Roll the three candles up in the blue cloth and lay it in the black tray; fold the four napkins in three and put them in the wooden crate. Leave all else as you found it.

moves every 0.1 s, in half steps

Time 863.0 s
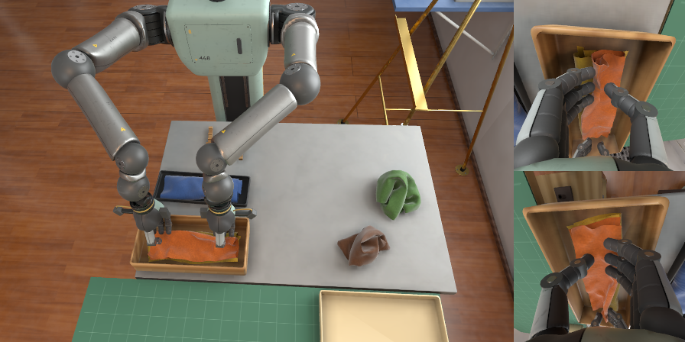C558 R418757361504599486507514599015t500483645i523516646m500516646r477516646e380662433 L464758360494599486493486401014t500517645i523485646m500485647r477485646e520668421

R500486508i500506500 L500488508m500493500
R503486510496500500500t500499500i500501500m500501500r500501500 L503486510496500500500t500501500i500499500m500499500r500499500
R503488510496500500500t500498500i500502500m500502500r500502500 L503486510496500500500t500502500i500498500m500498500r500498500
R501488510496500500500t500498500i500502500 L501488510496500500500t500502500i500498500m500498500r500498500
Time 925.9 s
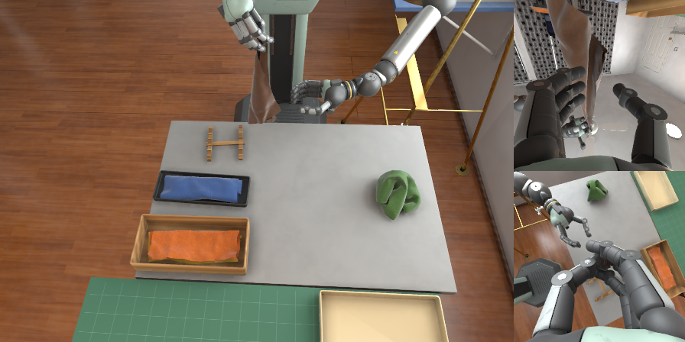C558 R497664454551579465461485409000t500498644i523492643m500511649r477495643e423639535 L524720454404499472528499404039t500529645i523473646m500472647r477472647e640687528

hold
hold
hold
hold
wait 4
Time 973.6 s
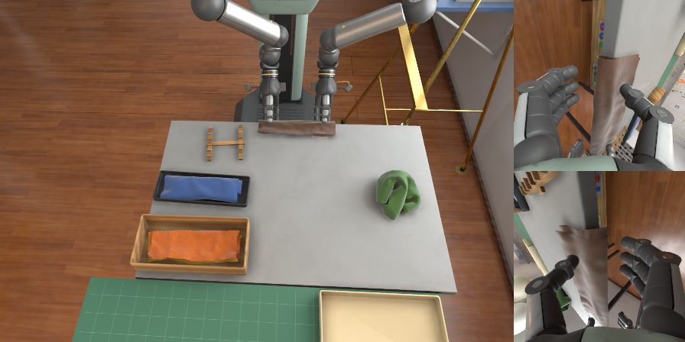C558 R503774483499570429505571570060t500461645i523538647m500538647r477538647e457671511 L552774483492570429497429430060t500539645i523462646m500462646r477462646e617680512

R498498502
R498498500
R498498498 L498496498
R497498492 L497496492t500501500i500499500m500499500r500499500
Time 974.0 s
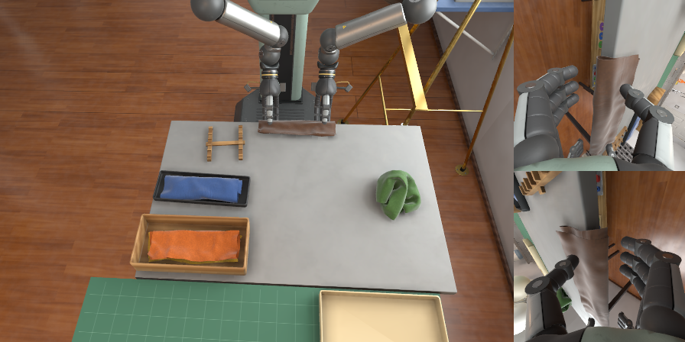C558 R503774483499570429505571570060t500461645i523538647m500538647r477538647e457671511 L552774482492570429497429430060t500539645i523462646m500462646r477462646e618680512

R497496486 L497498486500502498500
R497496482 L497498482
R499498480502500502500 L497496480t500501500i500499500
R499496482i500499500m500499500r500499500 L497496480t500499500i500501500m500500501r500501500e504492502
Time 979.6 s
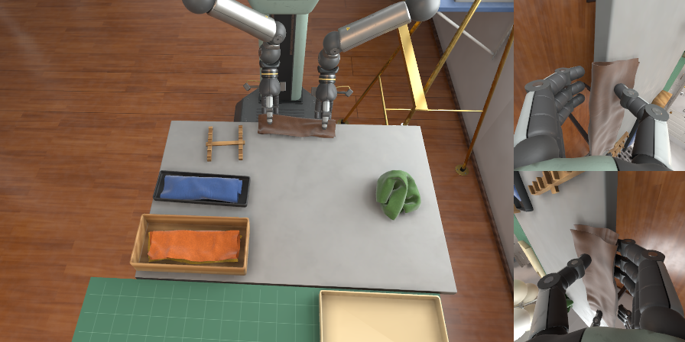C558 R503769479499575433505567574023t500479645i523519647m500520646r477520646e451665513 L551775478492575434495433426042t500531645i523471647m500471647r477471647e620679513

L498500502
L498502504
L498502506
L499500510
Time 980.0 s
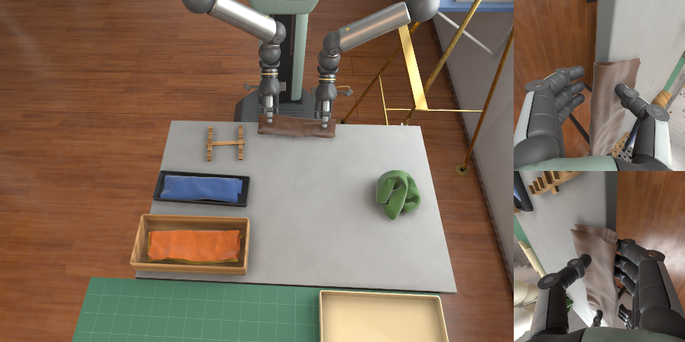C558 R503769479499575433505567574023t500479645i523519647m500520646r477520646e451665513 L551775478492574434495433426044t500532645i523471647m500471647r477471647e620679513

L499500512
L499500510
L501500508t500498500
L500500506
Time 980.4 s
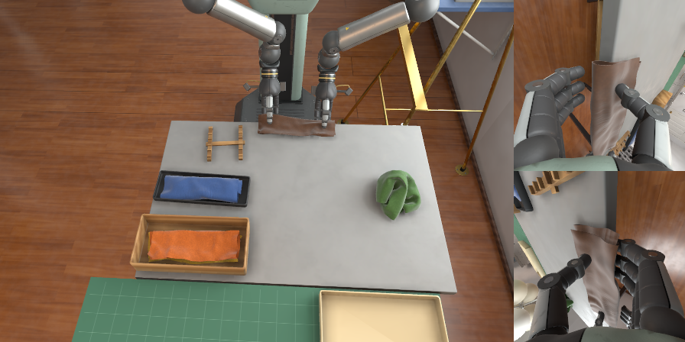C558 R503769479499575433505567574023t500479645i523519647m500520646r477520646e451665513 L551775480492574434495433426044t500533645i523471647m500471647r477471647e620680513

Lt500497500
hold
Lt500496500
hold
L498498502
L498496500t500495499
L498494498
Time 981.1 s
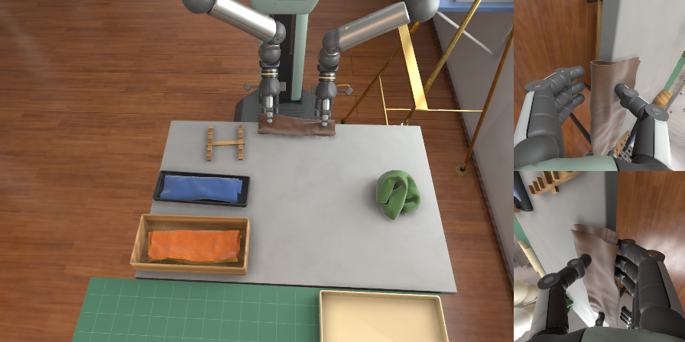C558 R503769479499575433505567574023t500479645i523519647m500520646r477520646e451665513 L551775480492574434495433426043t500531645i523471647m500471647r477471647e619680513

L498492498
L498490496
L498492494t500499500
L499494492t500502500
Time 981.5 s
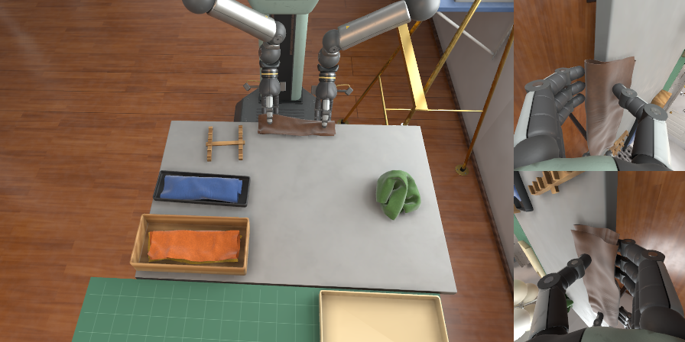C558 R503769479499575433505567574023t500479645i523519647m500520646r477520646e451665513 L551774478492575434495433426040t500528645i523471647m500471647r477471647e620679513

L497496492
L498496494
L498494496t500500501m500501500r500501500
L498490498t500496499i500502499m500503499r500503499
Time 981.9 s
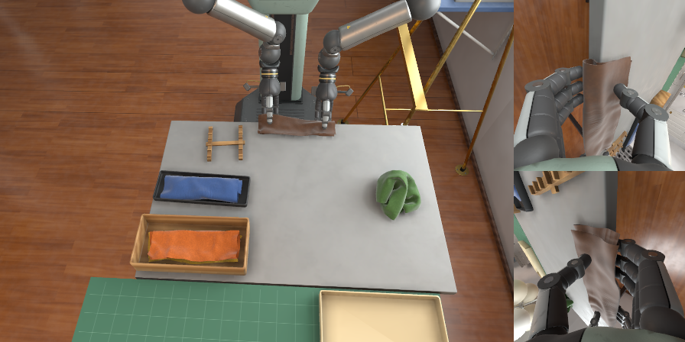C558 R503769479499575433505567574023t500479645i523519647m500520646r477520646e451665513 L551773477492575434495433426041t500530645i523471647m500471647r477471647e620678514

L498488502t500499500i500502500m500502500r500502500
L498488506t500498500m500502500r500502500
L498488506t500494499i500503500m500503500r500503500
L498488506t500497500m500503500
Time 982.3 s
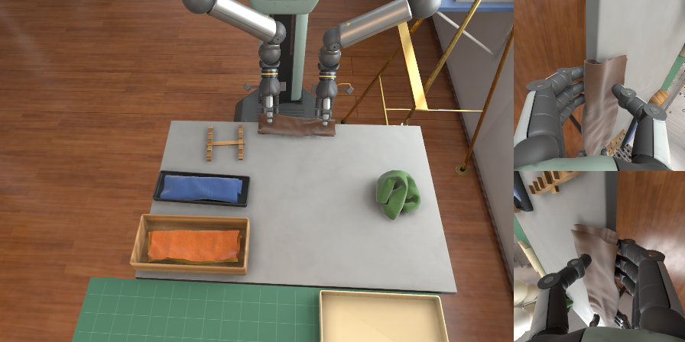C558 R503769479499575433505567574023t500479645i523519647m500520646r477520646e451665513 L551771477492574434495433426034t500526644i523474646m500474647r477474647e620677514

L499490508t500496500i500505500m500505500r500505500
L499492508t500497501i500505500m500505500r500505500
L499492508t500496501m500505500r500505500
L498492506t500499500i500501500m500501500r500501500
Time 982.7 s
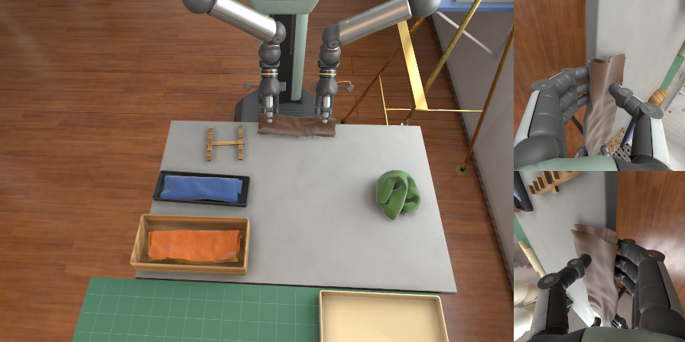C558 R503769479499575433505567574023t500479645i523519647m500520646r477520646e451665513 L551769479492574434495433426025t500523645i523478646m500479647r477480647e620676514

Lt500493498i500504499m500504499r500504499
L500498504t500499500i500499500m500501500r500501500
L500498504t500495498i500502499m500503499r500503499
Lt500501501i500501501m500500501r500499501
hold
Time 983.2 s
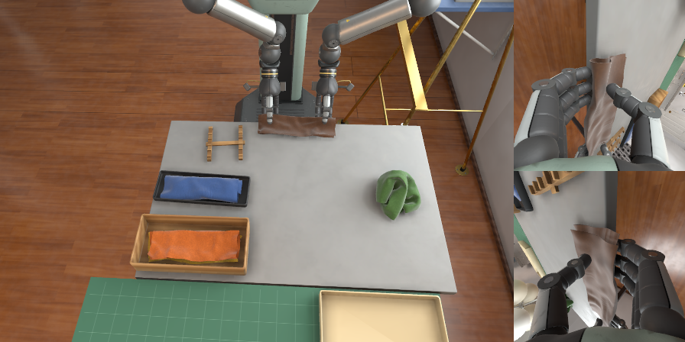C558 R503769479499575433505567574023t500479645i523519647m500520646r477520646e451665513 L551769479492574434495433426020t500519644i523480646m500481647r477481647e620675514

Lt500502501m500499500
hold
Lt500501500
Lt500502500i500499499m500498500r500499499
L498498504t500501500m500499500r500500499
L498498506t500504500i500496500m500496500r500497500
L499496508498500500500t500501500i500498500m500499500r500499500
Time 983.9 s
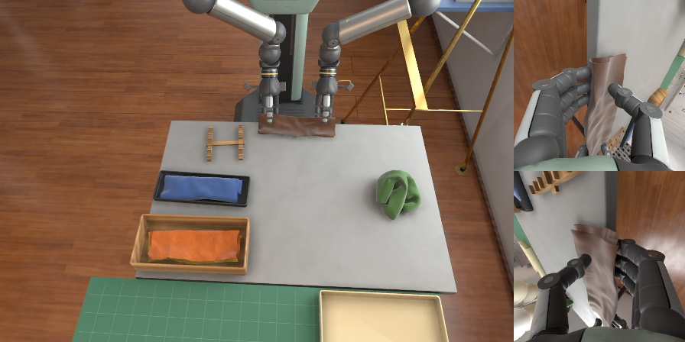C558 R503769479499575433505567574023t500479645i523519647m500520646r477520646e451665513 L551769479492574434495433426025t500522645i523479646m500479646r477479646e620675514

L499496508t500504500i500496500m500496500r500496500
L499498508498500498500t500501500i500499500m500499500r500499500
L498500506496500498500t500504500i500496500m500496500r500496500
L498502506496500500500t500501500i500499500m500499500r500499500
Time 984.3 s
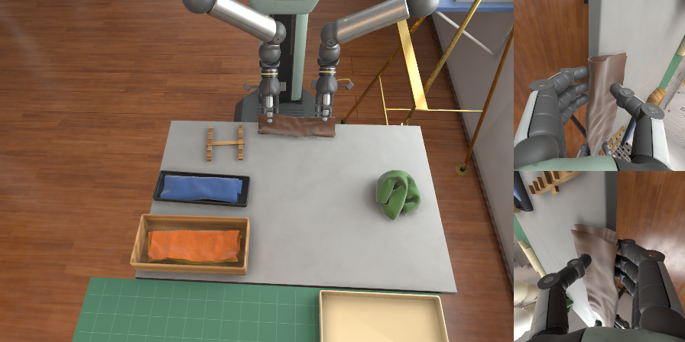C558 R503769479499575433505567574023t500479645i523519647m500520646r477520646e451665513 L551769480493573432495432427031t500525645i523476646m500476646r477477647e618676513

L498506504t500504500i500496500m500496500r500496500
L498508502496500500500t500501500i500499500m500499500r500499500
L498510502t500504500i500496500m500496500r500496500
L498510500496500500500t500501500i500499500m500499500r500499500
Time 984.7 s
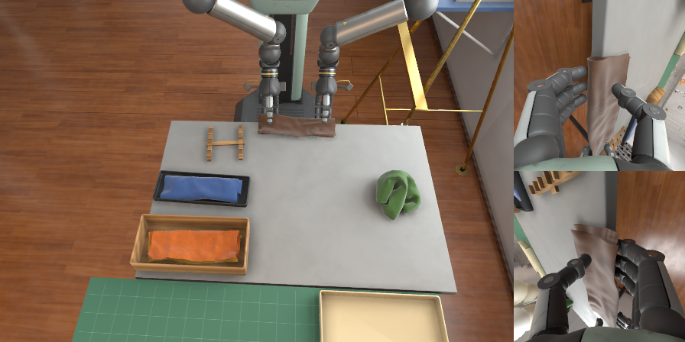C558 R503769479499575433505567574023t500479645i523519647m500520646r477520646e451665513 L551771481492572431495430428036t500528645i523474646m500474647r477474647e618678512

L498510498t500504500i500496500m500496500r500496500
L500510496t500501500i500499500m500499500r500499500
L500510494t500504500i500496500m500496500r500496500
L499508492t500507500i500494500m500494500r500494500
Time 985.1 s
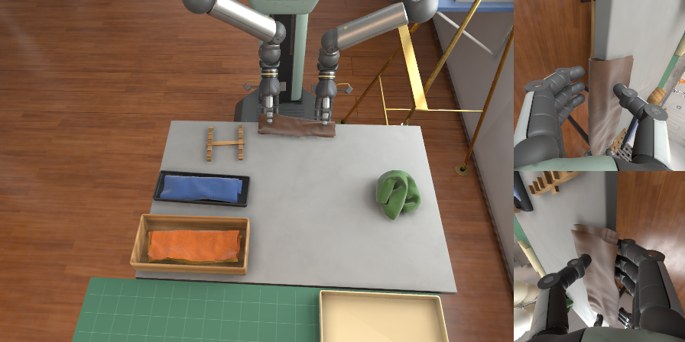C558 R503769479499575433505567574023t500479645i523519647m500520646r477520646e451665513 L551774479492571430495430429042t500530645i523471646m500471647r477471647e619680513

L497506490t500510500i500491500m500491500r500491500
L497502488t500512500i500489500m500489500r500489500
L497500488r500491500e502498500
L497498490e500494500
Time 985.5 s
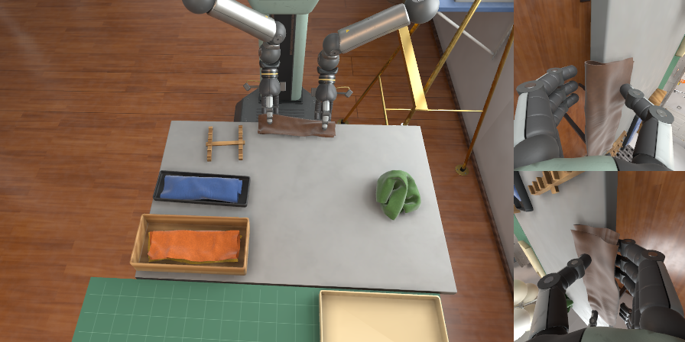C558 R503769479499575433505567574023t500479645i523519647m500520646r477520646e451665513 L551775476492571430495430429063t500541645i523460647m500460647r477460647e620681513

L497498492
L498496494
Li500499500m500499500
hold
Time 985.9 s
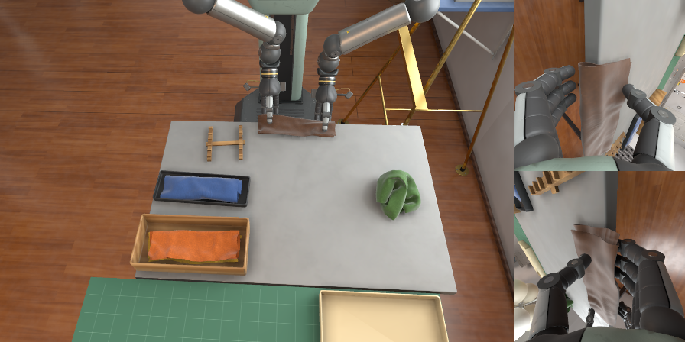C558 R503769479499575433505567574023t500479645i523519647m500520646r477520646e451665513 L551775475492571430495430429068t500543645i523458646m500458647r477458647e620680513

L498498502
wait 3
L498496502t500499500i500501500m500501500r500501500
L498494502
L498492502498500500500
L498490502t500497500i500501500m500501500r500501500
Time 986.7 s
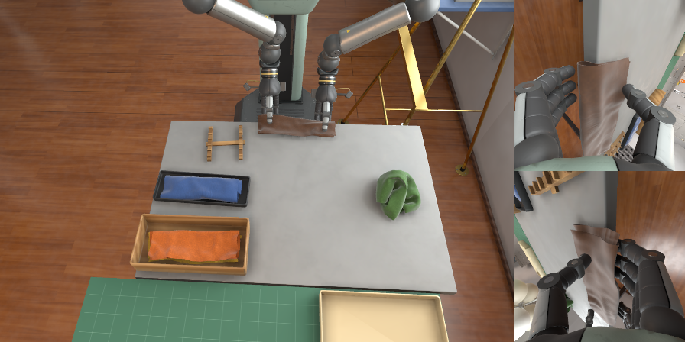C558 R503769479499575433505567574023t500479645i523519647m500520646r477520646e451665513 L551774475492571430495429430067t500543645i523458646m500458647r477458647e620680513

L498490502t500499500
L498490504t500499500
L498490504t500494499i500504500m500504500r500504500
L500488504t500498500i500502500m500502500r500502500
